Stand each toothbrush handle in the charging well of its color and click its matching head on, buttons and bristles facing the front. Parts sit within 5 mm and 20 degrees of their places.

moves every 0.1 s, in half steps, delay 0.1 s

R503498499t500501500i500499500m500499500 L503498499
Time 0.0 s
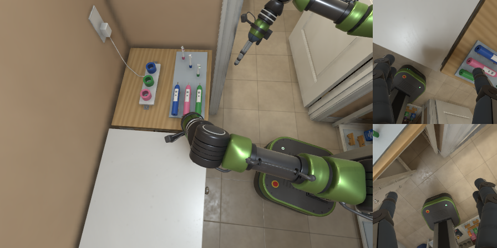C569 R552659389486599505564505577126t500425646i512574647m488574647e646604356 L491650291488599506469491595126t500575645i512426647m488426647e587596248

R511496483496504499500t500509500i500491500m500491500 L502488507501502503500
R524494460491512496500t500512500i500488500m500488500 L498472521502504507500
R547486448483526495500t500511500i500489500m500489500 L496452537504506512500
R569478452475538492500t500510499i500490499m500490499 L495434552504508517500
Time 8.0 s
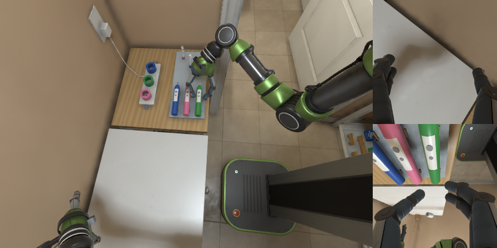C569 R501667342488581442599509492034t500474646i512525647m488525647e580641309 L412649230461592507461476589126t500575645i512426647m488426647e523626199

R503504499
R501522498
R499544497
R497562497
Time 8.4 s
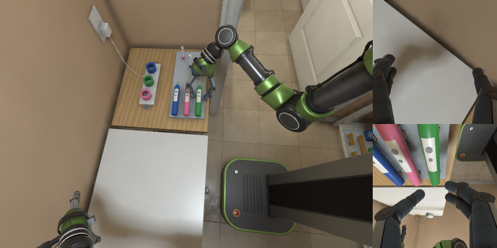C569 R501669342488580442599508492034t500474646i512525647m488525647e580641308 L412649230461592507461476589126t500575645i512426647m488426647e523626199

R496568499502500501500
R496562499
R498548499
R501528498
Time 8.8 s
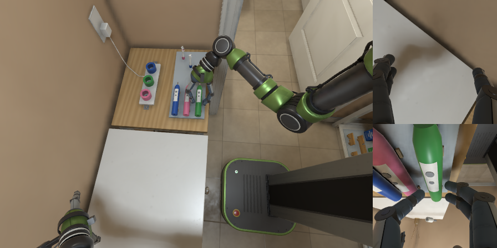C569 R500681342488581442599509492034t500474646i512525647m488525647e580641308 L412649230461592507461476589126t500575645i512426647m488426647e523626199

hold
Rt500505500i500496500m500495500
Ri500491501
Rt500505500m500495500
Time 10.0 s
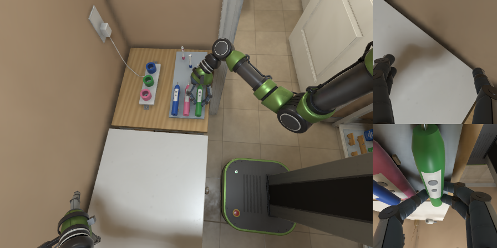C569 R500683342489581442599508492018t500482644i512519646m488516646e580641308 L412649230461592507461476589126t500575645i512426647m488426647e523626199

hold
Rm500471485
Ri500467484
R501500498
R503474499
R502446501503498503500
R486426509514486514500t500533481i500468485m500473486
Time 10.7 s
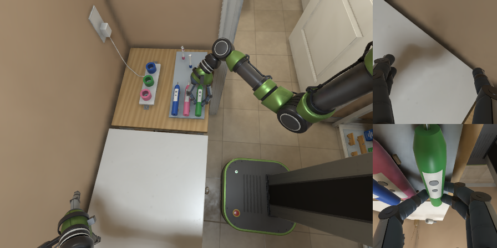C569 R500682342489581442599508492018t500483643i512520646m488516646e580641308 L412649230461592507461476589126t500575645i512426647m488426647e523626199

R467426517526474526500t500528486i500472488m500477489
R450440523536466534500
R443456525540462535500t500531482i500469485m500474487
R440468528540462535500t500534479i500466483m500471485
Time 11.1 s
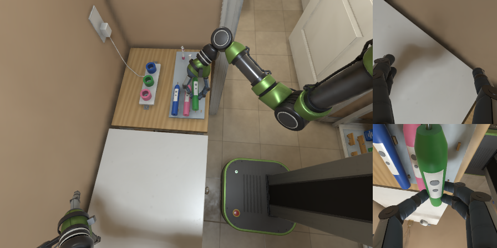C569 R495670345485586452598521507018t500483644i512520646m488516646e578641310 L412649230461592507461476589126t500575645i512426647m488426647e523626199

R440472528540462535500
R439474529541462538500
R440474528541462538500
R437474529541462538500
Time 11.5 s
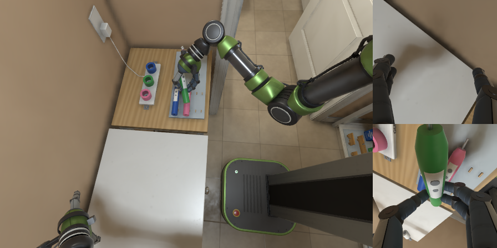C569 R484666351475592470586535536018t500483643i512520646m488516646e573640314 L411649230461592507461476589126t500575645i512426647m488426647e523626199

R437474529539462537500
R436476531541460538500
R439478529541460538500
R439480529542462536500
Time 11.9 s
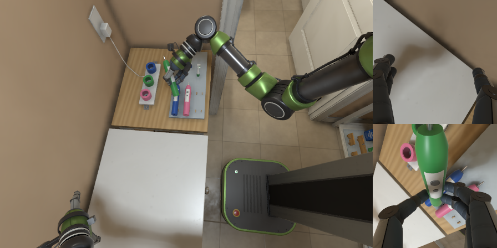C569 R472661357460590485566540564018t500483643i512520646m488516646e567638319 L412649230461592507461476589126t500575645i512426647m488426647e523626199

R439482529542462536500
R439482529541462538500
R438484531541460538500
R441484530541462538500
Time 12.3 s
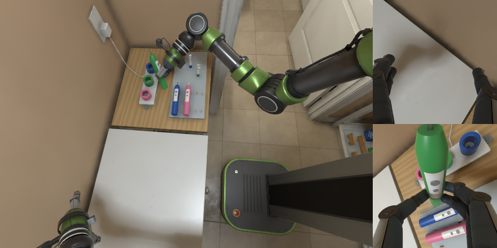C569 R460658363443582496540532586018t500483643i512520646m488516646e562636323 L412649230461592507461476589126t500575645i512426647m488426647e523626199

R441486530542462536500
R441492528540462535500
R446502528538464534500
R460524521528472526500t500533480i500466482
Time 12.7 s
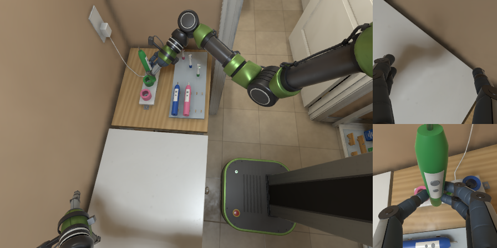C569 R449656369427568500512514598018t500483643i512520646m488516646e555632329 L412649230461592507461476589126t500575645i512426647m488426647e523626199

R476540512519482516500
R490534504510492508500
hold
hold
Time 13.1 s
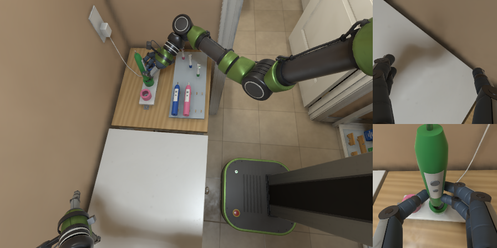C569 R442662372419559498498501600018t500483643i512520646m488516646e552630333 L411649230461592507461476589126t500575645i512426647m488426647e523626199

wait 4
R501496498
hold
hold
R503496497502504501500
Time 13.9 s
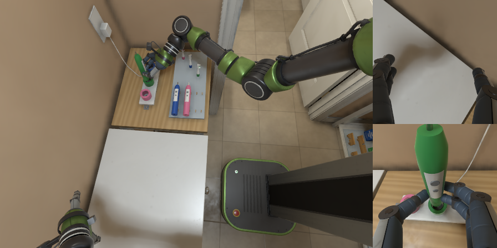C569 R442662372419558498498500600018t500483643i512520646m488516646e552630333 L412649230461592507461476589126t500575645i512426647m488426647e523626199

R504498495504512500500t500533481i500465481m500471484
R507500494505518498500
R507502492505522498500
R505504493505518498500
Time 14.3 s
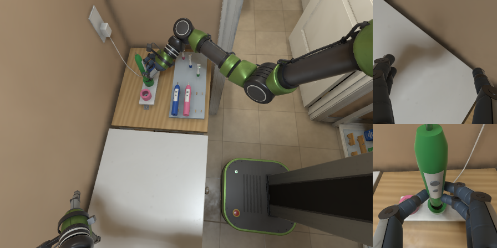C569 R443662372420559505505498600018t500483643i512520646m488516646e553631330 L412649230461592507461476589126t500575645i512426647m488426647e523626199

R504506495
R503508499
R503512499
R503514499
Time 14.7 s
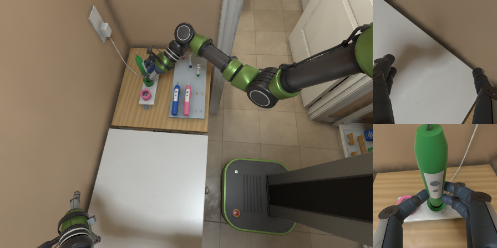C569 R443664372421560512511496599018t500483643i512520646m488516646e556633327 L412649230461592507461476589126t500575645i512426647m488426647e523626199

R503512499
R503510497
R503510497
R501512496
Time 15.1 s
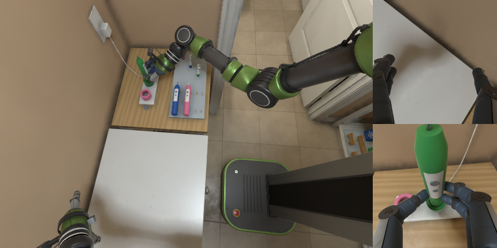C569 R443667372421560511511496599018t500483643i512520646m488516646e556633327 L412649230461592507461476589126t500575645i512426647m488426647e523626199

R501512498
R501512498
R503510499
R503510499
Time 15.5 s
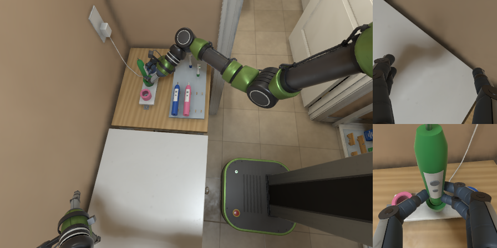C569 R443669372421560511511496599018t500483643i512520646m488516646e556633327 L412649230461592507461476589126t500575645i512426647m488426647e523626199

R503512499
hold
Rt500533482
R501498498
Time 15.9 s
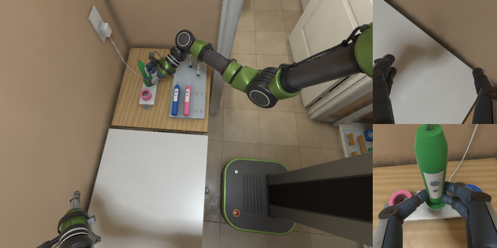C569 R443671372421560511511496599018t500483643i512520646m488516646e556633327 L412649230461592507461476589126t500575645i512426647m488426647e523626199

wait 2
Rt500522490i500476489m500480491
Rt500506498i500494498m500495498
Rt500499500i500501500m500501500
Rt500498500i500502500m500502500
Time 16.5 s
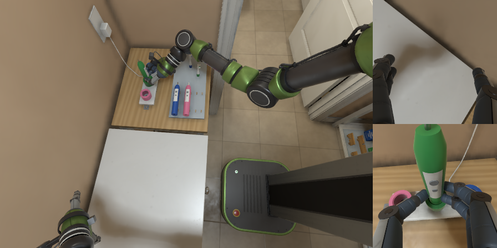C569 R443671372421560511511496599020t500482644i512520646m488517646e556633327 L412649230461592507461476589126t500575645i512426647m488426647e523626199

Rt500497500i500503500m500503500
Rt500497500i500503500m500503500
Rm500503500
Rt500499500i500501500
R512492496500502500500m500502500
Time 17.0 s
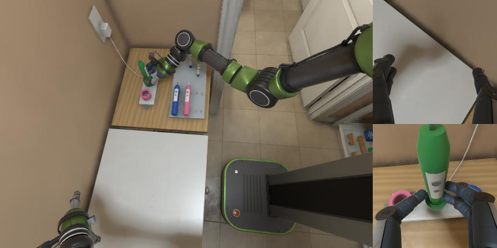C569 R443671372421560511511496599028t500478644i512524647m488521646e555633327 L412649230461592507461476589126t500575645i512426647m488426647e523626199

R536474491497504497500t500498501m500503501
R560462485490510492500t500497501
R567464477476520484500m500502500
R563478471465530475500
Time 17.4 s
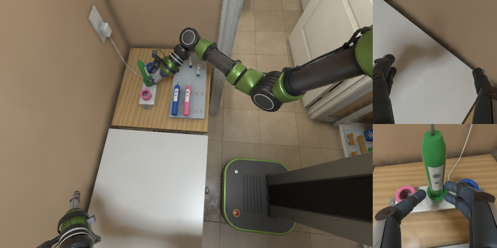C569 R449667370423563512515499599031t500476645i512524647m488523647e559635324 L411649230461592507461476589126t500575645i512426647m488426647e523626199

R551492469458536470500m500501500
R545500468455536467500t500499500
R543502468455538467500i500501500
R545502468455538467500
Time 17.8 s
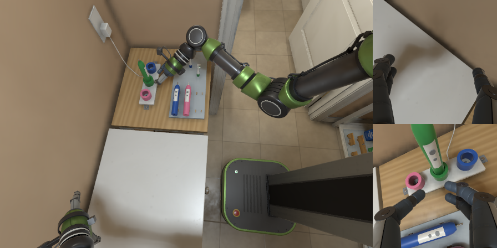C569 R459666365438578509537519591033t500475645i512524647m488524647e565637320 L412649230461592507461476589126t500575645i512426647m488426647e523626199

R545502468455538467500
R544502470455538467500
R542506469455538467500
R542506469455538467500
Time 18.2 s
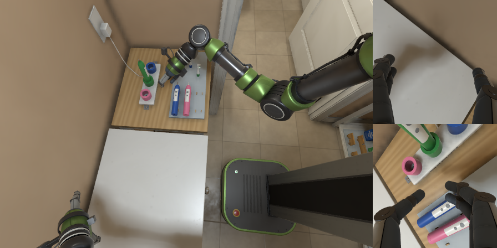C569 R467667359456590498562532572034t500474645i512525647m488525647e567638318 L412649230461592507461476589126t500575645i512426647m488426647e523626199

R542506469455538467500
R542506471455538467500
R542508471455538467500
R542508469455538467500
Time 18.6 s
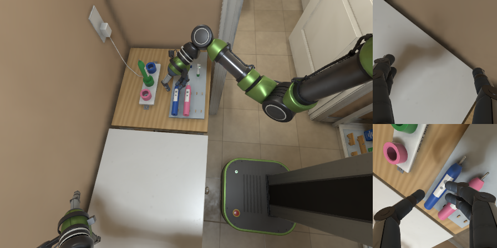C569 R474669353472594480583534545034t500474645i512525647m488525647e568639316 L412649230461592507461476589126t500575645i512426647m488426647e523626199

R542510469455538467500
R542510469456538465500
R542510471456538465500
R539510472459536469500
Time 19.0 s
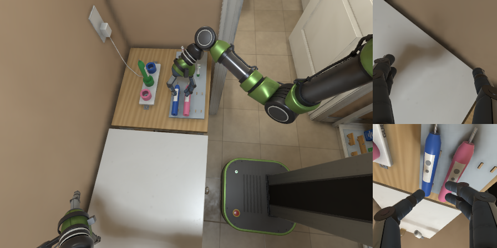C569 R481671348483590460596524515034t500474645i512525647m488525647e570639315 L412649230461592507461476589126t500575645i512426647m488426647e523626199

R535510477464532473500
R527508481471524480500
R516504487483514489500
R509500495
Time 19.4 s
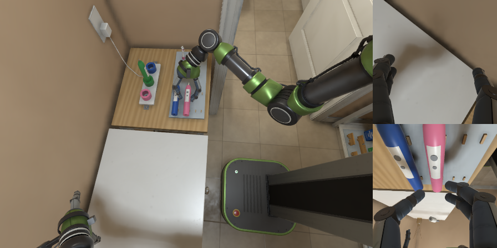C569 R487673343488582444599510493034t500474645i512525647m488525647e573640314 L412649230461592507461476589126t500575645i512426647m488426647e523626199

hold
hold
hold
R502522501501500498500
R502546501
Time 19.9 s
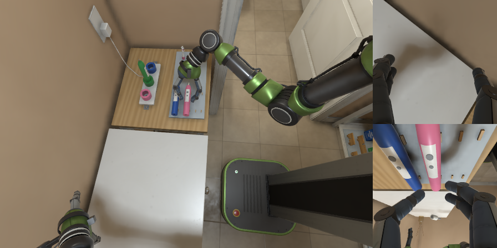C569 R487673343488581442599509492034t500474645i512525647m488525647e573640314 L412649230461592507461476589126t500575645i512426647m488426647e523626199

R500556500
R500550500
R500530500
hold
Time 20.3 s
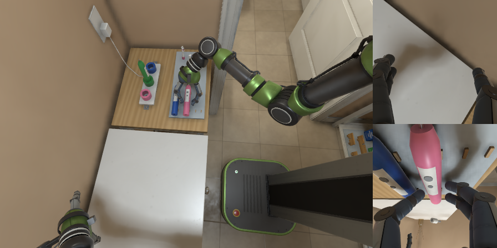C569 R487682343489581442599508492034t500474645i512525647m488525647e573640314 L412649230461592507461476589126t500575645i512426647m488426647e523626199

hold
Rt500503500i500496500m500496500
Rt500510500i500490500m500495500
R500502500m500495500
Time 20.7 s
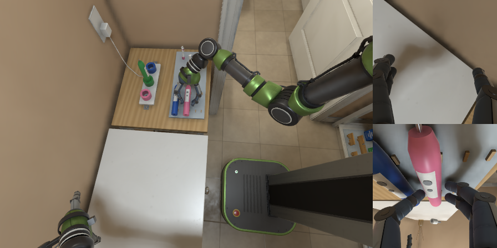C569 R487683343489581442599508492031t500476645i512525646m488523647e573640314 L412649230461592507461476589126t500575645i512426647m488426647e523626199

Rt500499500i500496500m500495500
Ri500501500m500495500
Rt500508497i500494498m500495498
Rt500526489i500482493m500484493
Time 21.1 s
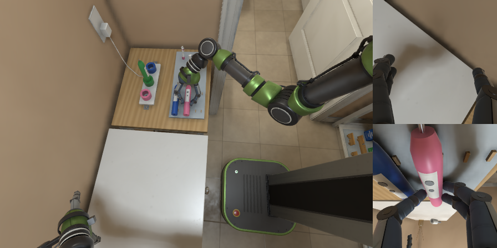C569 R487683343489581442599508492025t500477645i512520646m488517647e573640314 L412649230461592507461476589126t500575645i512426647m488426647e523626199

Rt500538479i500471487m500474487
Rt500538476i500467484m500471485
Rt500537477m500471485
Rt500536478
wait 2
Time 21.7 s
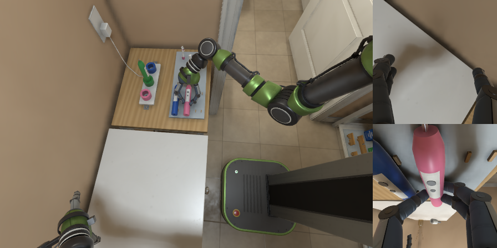C569 R487683343489581442599508492018t500483643i512519646m488516646e573640314 L412649230461592507461476589126t500575645i512426647m488426647e523626199

R504470500502500501500
R504442500505496504500
R491424501515486512500t500533481m500472486
R476426501527474524500t500529485i500472487m500476489
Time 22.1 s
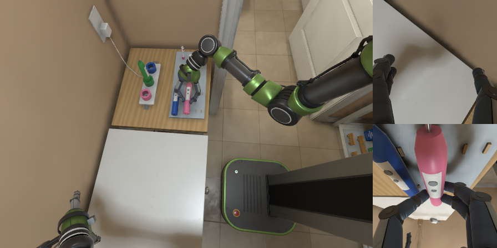C569 R487677344488582444599510494018t500483643i512520646m488516646e573640314 L411649230461592507461476589126t500575645i512426647m488426647e523626199

R460442503535466531500
R453456505537462536500t500532482i500469485m500473487
R452468507539460537500t500535479i500466483m500471485
R453472505539460537500
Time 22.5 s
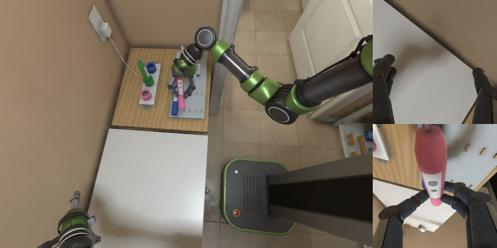C569 R480668345482590459595527518018t500483643i512520646m488516646e571639315 L412649230461592507461476589126t500575645i512426647m488426647e523626199

R452474507541460538500
R450474506539460537500
R450474506539460537500
R450476506539460537500
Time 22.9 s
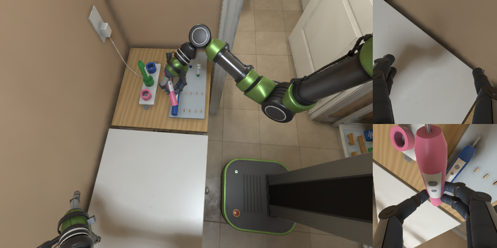C569 R471664347470592476579538548018t500483643i512520646m488516646e568639316 L412649230461592507461476589126t500575645i512426647m488426647e523626199

R452476507541460538500
R452478507541460538500
R451480509539462537500
R451482509539462537500
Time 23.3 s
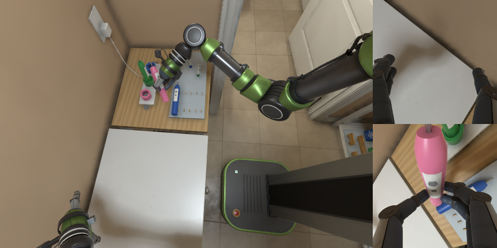C569 R461660349454588490555537574018t500483643i512520646m488516646e565638317 L412649230461592507461476589126t500575645i512426647m488426647e523626199

R451482509539460537500
R452484507541460538500
R451484509541460538500
R453486509541460538500
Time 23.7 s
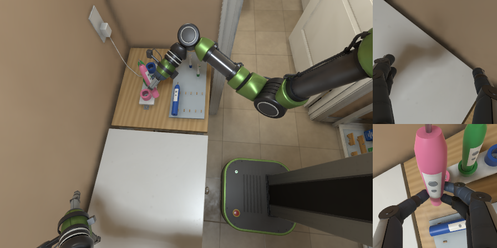C569 R452657351437577497527526593018t500483643i512520646m488516646e561637319 L412649230461592507461476589126t500575645i512426647m488426647e523626199

R455492510539460537500t500535480i500465482
R458502509536464534500
R467524506528472526500
R480540503519482516500
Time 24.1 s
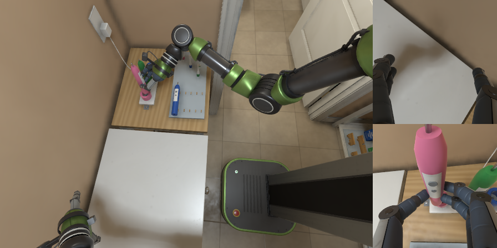C569 R443656353422563497501506600018t500483643i512520646m488516646e557635322 L412649230461592507461476589126t500575645i512426647m488426647e523626199

R494534500
hold
R503502499
R503500499
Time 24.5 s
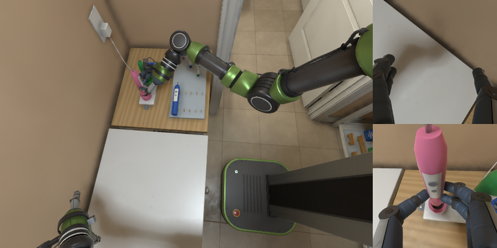C569 R441662353419559496495500600018t500483643i512520646m488516646e556634323 L412649230461592507461476589126t500575645i512426647m488426647e523626199

hold
hold
R503502499503504499500
R505506498505508498500
R505510498505508498500
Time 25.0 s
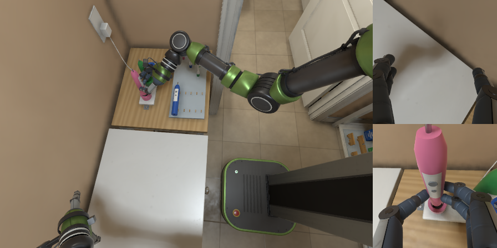C569 R441662354420560498497499600018t500483643i512520646m488516646e556634323 L412649230461592507461476589126t500575645i512426647m488426647e523626199

R505510498
R503510499
R503512499
R501512498
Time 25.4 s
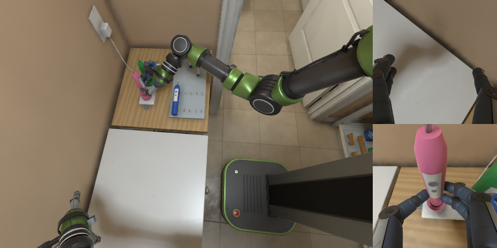C569 R441665353420560501500497600018t500483643i512520646m488516646e557635321 L412649230461592507461476589126t500575645i512426647m488426647e523626199

R503510499
R503510499
R503512499
R503512499
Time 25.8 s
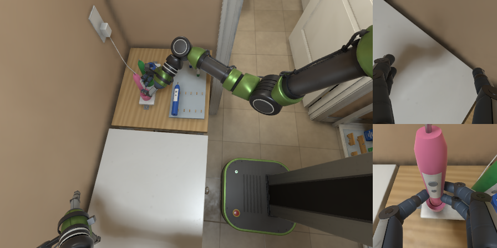C569 R441667354420560501500497600018t500483643i512520646m488516646e557635321 L412649230461592507461476589126t500575645i512426647m488426647e523626199

R501512498t500534481i500465481
R501512498
R501512498
R503510499
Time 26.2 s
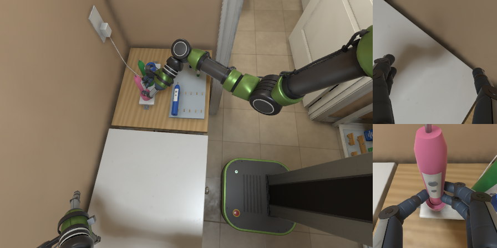C569 R441670353420560501500497600018t500483643i512520646m488516646e557635321 L412649230461592507461476589126t500575645i512426647m488426647e523626199

R503508499
R503506499
hold
hold
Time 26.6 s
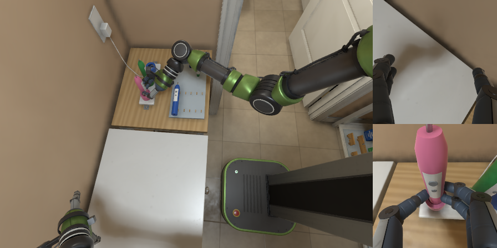C569 R441671354420560501500497600018t500483643i512520646m488516646e557635321 L412649230461592507461476589126t500575645i512426647m488426647e523626199

R501498498
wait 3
R503498499
hold
Ri500464480
hold
Rt500531484i500467483m500473487
Rt500515494i500484494m500487495
Rt500499500i500500501m500501500
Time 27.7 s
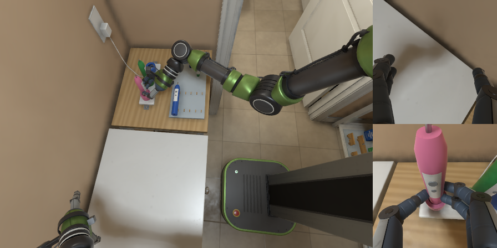C569 R441671353420560501500497600018t500483644i512520646m488516646e557635321 L412649230461592507461476589126t500575645i512426647m488426647e523626199

Rt500498500i500502500m500502500
Rt500498500i500503500m500504500
Rt500497500i500503499m500504500
hold
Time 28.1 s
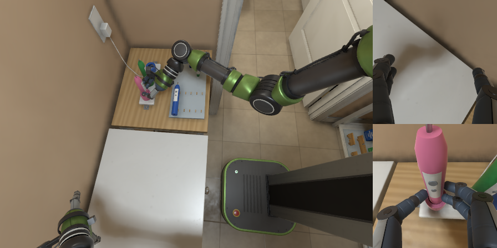C569 R442671354420560501500497600024t500480644i512523647m488519646e557635321 L412649230461592507461476589126t500575645i512426647m488426647e523626199

hold
Rt500498500i500501500m500503500
R520486499498502499500t500497501m500503501
R544470498497504497500
R558464495487514489500t500498501m500502500
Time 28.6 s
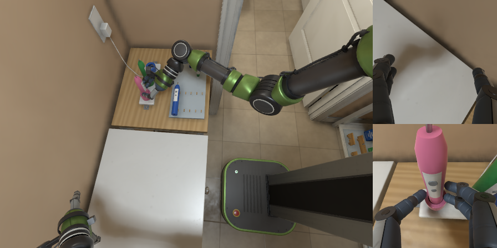C569 R442671354420561501500498600030t500477644i512524646m488522646e558635321 L412649230461592507461476589126t500575645i512426647m488426647e523626199

R557472492476524480500t500498501m500502500 L503498499
R545484490466532471500
R534496490461536469500
R528500490461538467500
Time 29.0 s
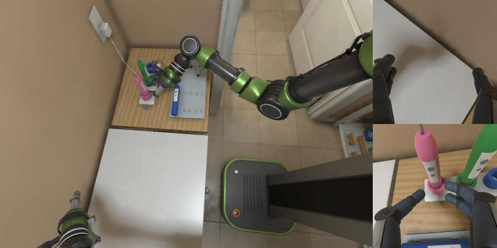C569 R452666353427569503513509599033t500474645i512524646m488525646e564638318 L412649230461592507461476589126t500575645i512426647m488426647e523626199

R525502491461538467500
R526502489461538467500
R528504490461538467500
R528504490461536467500
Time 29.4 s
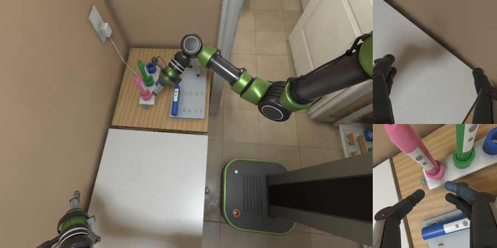C569 R456667351443582499538527588034t500474646i512524646m488525646e565638317 L411649230461592507461476589126t500575645i512426647m488426647e523626199

R527504491461536467500
R524504493461538467500
R524504493461538467500
R525504491461538467500
